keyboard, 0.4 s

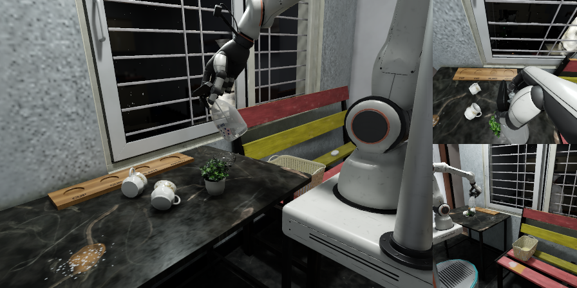R -34 116 849, -34 85 -39, -43 23 87, 29, tips 22 32 176, 21 103 178, 9 64 89, -15 61 80, -31 59 72. Base. Camera 716, -2 29 96, 100 6 0

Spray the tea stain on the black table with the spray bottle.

> d34 r5 w89 i4 e16 j3 x14 thumb -1 -1 0 index 1 1 0
